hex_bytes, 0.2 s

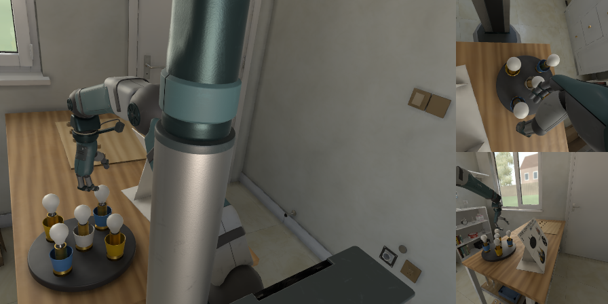R -300 564 868, 20 80 57, -26 60 -75, 56, tips 15 12 124, 22 82 125, 4 82 125. Base. Camera 796, 6 44 89, 99 -14 0

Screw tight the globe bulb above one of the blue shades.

8007AC8188014DE3DC6B9800800800800800800800800800800800800
